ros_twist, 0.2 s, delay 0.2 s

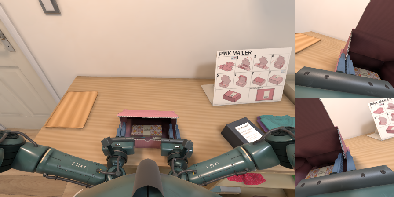R 441 -107 100, 99 -4 -11, -5 -100 -4, 12. L 447 107 102, 99 1 -10, 2 -100 6, 2. Base. Head 0 45. Camera 111 0 598, 71 0 -70, 0 -100 0

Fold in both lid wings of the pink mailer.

right_twist: {linear: {x: -0.043, y: -0.007, z: 0.007}, angular: {x: 0.00, y: 0.00, z: 0.00}}
right_gripper: {position: 0.016}
left_twist: {linear: {x: 0.000, y: 0.000, z: 0.000}, angular: {x: 0.00, y: 0.00, z: 0.00}}
left_gripper: {position: 0.000}
cmd_vel: {linear: {x: 0.000, y: 0.000}, angular: {z: 0.00}}
head: {pan: 0.00, tilt: 0.00}
